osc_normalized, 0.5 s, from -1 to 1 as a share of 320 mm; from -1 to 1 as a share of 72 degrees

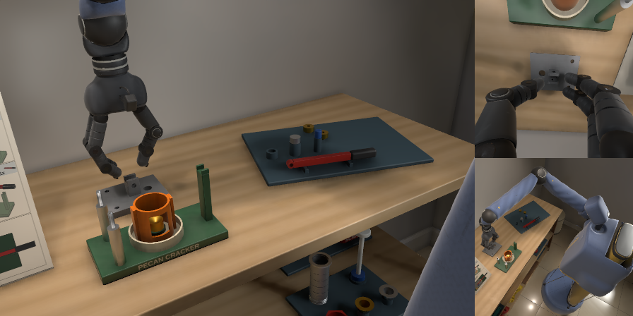R 710 311 86, 0 0 -100, -4 100 0, 36, tips 0 -30 177, 15 29 178, -15 29 178. Camera -75 464 481, 79 -40 -46, -47 -88 -4

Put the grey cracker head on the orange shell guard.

[0.000, 0.000, -0.096, 0.000, 0.000, 0.000, 0.53, 0.000, 0.000, 0.000, 0.000, 0.000, 0.000, 0.000, 0.000, 0.000]
